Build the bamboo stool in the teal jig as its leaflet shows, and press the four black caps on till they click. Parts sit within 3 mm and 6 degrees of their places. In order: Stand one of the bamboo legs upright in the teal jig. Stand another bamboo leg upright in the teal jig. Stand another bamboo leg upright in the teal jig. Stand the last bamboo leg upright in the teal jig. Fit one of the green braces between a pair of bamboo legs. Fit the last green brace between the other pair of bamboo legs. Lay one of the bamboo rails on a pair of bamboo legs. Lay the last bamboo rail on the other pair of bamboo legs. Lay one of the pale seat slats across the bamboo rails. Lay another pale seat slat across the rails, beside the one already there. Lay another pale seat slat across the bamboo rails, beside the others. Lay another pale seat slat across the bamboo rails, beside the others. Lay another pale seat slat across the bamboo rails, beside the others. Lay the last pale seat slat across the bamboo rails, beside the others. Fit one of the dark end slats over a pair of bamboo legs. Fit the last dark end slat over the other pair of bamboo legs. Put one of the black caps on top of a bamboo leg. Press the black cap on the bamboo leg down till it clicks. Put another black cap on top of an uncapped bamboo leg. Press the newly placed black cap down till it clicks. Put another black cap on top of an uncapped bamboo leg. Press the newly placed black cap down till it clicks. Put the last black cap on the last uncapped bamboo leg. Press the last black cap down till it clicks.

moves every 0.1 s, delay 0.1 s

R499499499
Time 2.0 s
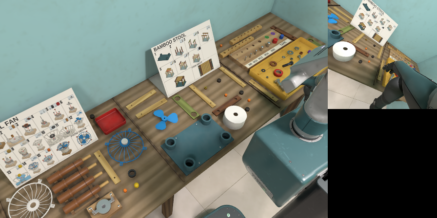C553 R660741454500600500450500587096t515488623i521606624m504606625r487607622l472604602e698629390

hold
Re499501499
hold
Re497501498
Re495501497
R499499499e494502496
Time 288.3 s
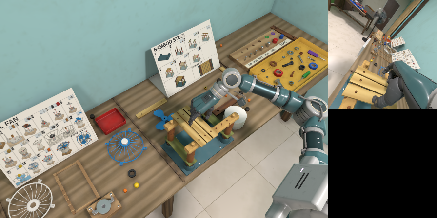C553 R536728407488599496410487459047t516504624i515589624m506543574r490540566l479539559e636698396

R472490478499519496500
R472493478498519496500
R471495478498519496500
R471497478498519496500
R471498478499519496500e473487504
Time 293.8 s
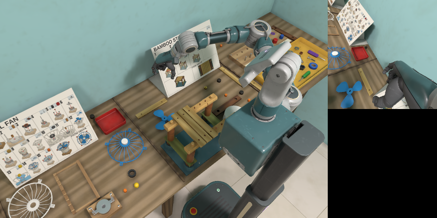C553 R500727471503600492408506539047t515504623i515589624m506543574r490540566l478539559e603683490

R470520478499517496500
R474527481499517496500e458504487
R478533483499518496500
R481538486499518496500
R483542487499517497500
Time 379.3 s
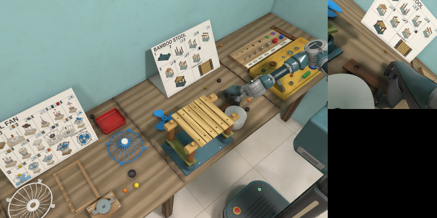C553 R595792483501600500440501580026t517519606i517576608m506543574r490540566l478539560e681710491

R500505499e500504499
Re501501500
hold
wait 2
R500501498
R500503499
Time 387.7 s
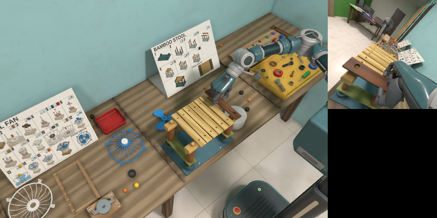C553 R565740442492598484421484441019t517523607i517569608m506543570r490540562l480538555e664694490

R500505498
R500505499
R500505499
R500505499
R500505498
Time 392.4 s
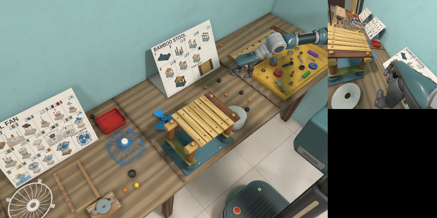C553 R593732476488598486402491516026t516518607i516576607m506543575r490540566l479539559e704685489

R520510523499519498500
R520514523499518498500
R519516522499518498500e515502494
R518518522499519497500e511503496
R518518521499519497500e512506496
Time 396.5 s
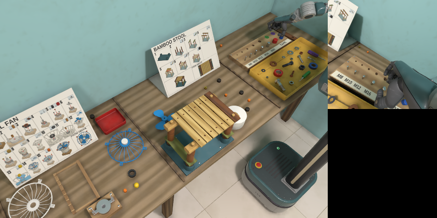C553 R668749581488599490437500578026t516518607i516576607m506543575r490540566l479539559e771690561

hold
hold
hold
R503500502500502500500e501495500
R505500505500505499500
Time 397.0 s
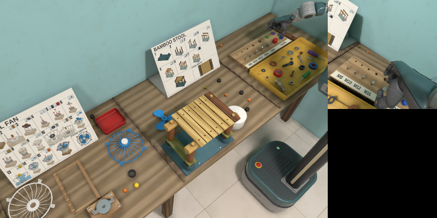C553 R668749581488599490437500578026t516518607i516576607m506543575r490540566l479539559e771690561

R510500511500509499500
R515502516499512499500
R519501522499516499500
R521501524499518498500
R521501525499519497500
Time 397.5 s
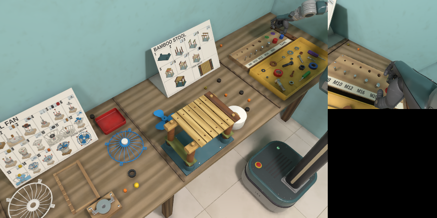C553 R674750588488599491453502588026t516518607i516576607m506543575r490540566l479539559e774690560

R522502526499519497500
R522502526499519498500
R522502526499519498500
R522501526499519498500e499497500
R522501526499519497500
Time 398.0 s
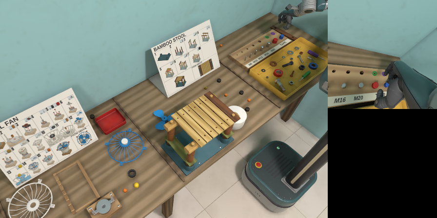C553 R687751603489599492487506599026t516518607i516576607m506543575r490540566l479539559e775690559

R522501526500520497500
R522502525500520498500
R521505525499519498500
R521508524499519497500
R520511524499519497500
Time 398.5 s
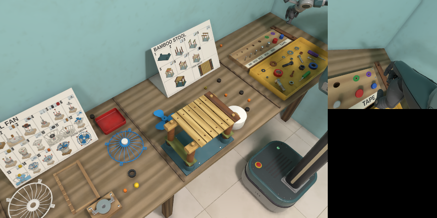C553 R699753618490599494523508597026t516518607i516576607m506543575r490540566l479539559e772690561

R521513524499519498500e487501506
R520515523499519498500
R520515523499519498500
R519517522499519497500
R518519521500518497500
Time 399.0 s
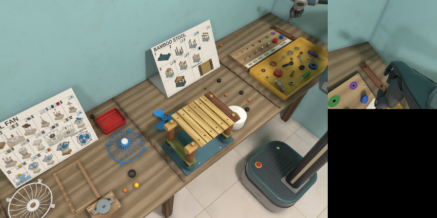C553 R710761631492600494556509582026t516518607i516576607m506543575r490540566l479539559e765691564

R515524517500515498500
R512530513500511499500
R508534507500507499500e484514503
R504534502e485513503
R501526500501501500500
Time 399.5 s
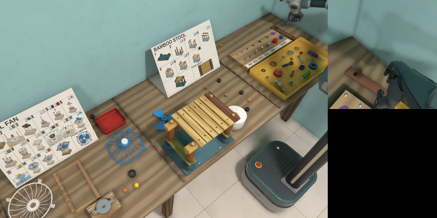C553 R718776640494600494575508566026t516518607i516576607m506543575r490540566l479539559e755698567

R500517498
R500507498
R500501498500500500500
hold
hold
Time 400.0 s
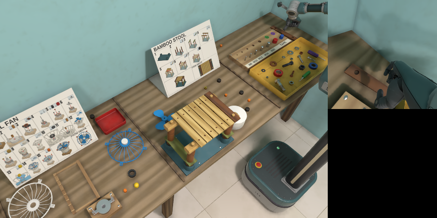C553 R718784640494600495575508565026t516518607i516576607m506543575r490540566l479539559e753701567

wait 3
R499498498
hold
R500498499
hold
hold
R500506498
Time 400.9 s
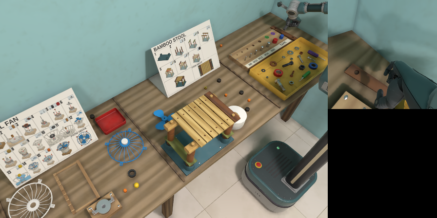C553 R718784640494600495575508565026t516518607i516576607m506543575r490540566l479539559e752701567

R500513498
R500520499
R501522499
R500518498
R500510498
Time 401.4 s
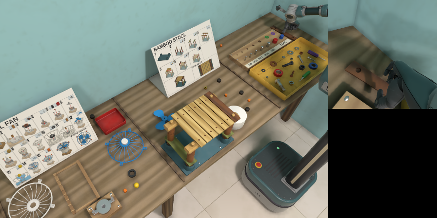C553 R718792641494600495575508565026t516518607i516576607m506543575r490540566l479539559e750705568

hold
hold
hold
R500500499
R500502498
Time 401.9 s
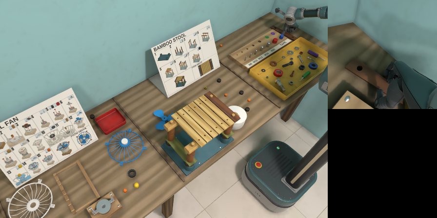C553 R718795641494600495575508565026t516518607i516576607m506543575r490540566l479539559e749707567

R500504498
R500504498
R500504498
R500499498
R499498498
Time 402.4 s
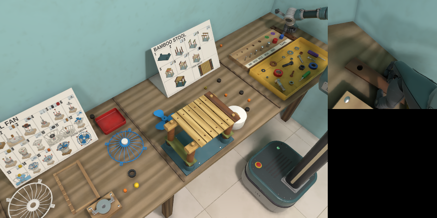C553 R718796641494600495575508565026t516518607i517575607m506543575r490540566l479539559e748708567

hold
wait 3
Rt501502500i500498501
Rt501505500i500495501
Ri500495500
Ri500495500
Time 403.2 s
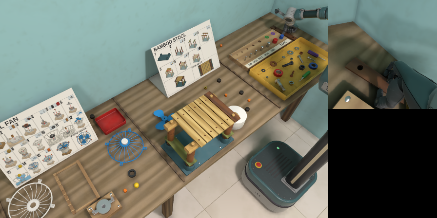C553 R718796641494600495575508565024t516520607i516574608m506543575r490540566l479539559e749708567

Ri501495500
Rt499497500i500499500
Rt500500499i501497499m500500498r500500499l500500499
Rt500504499i501496498m500500497r500500497l500500497
Rt501506499i501495498m500500497
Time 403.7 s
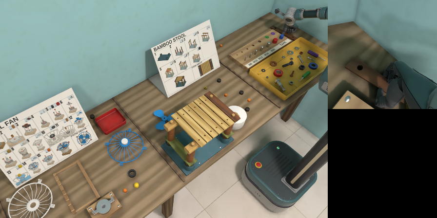C553 R718796640494600495575508565020t516521606i517569608m506543574r490540565l479539559e749708567

Rt501507498i501494498m500500497r500500497l501501497
Ri501493498m500500497r500500497l501501498
Rm500500497l501501498
Rm500500497r500500497l500500498
Rm500500497l500500498
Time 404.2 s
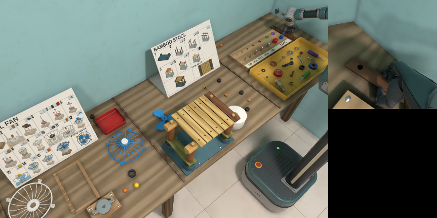C553 R718796640494600495575508565019t517523606i517569608m506543569r490540561l479540555e749708567

Rm500500497r500501497l500500498
hold
Rm500500497l500501498
R501500499m500501498r499501498
hold
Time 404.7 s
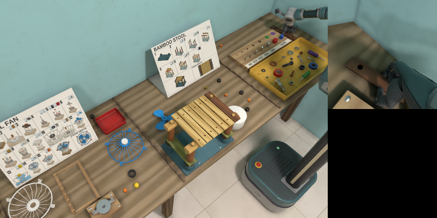C553 R718796641494600495575508565019t517523606i517569608m506543564r490541557l479541552e749708567

R500500498
Rm500501499r500502499
Rt500505498l501499501
Ri501493498
Rt500505499
Rl501499501
hold
Rl501499501
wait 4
R500497498
R500492498
R500481499
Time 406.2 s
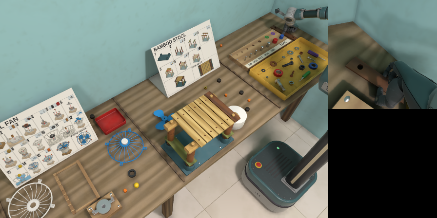C553 R718795640494600495575508565019t517523607i518569608m506545563r490543556l479539552e749707567

R500471499
R500460498
R499453497
R497450495500497499500e510478500
R494452492500494499500
